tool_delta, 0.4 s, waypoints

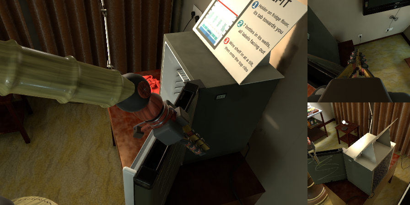R 151 546 393, 66 75 4, 4 1 -100, 0. Base. Camera 1780, 3 69 72, 100 -5 0

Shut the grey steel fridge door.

R485496490500501499500
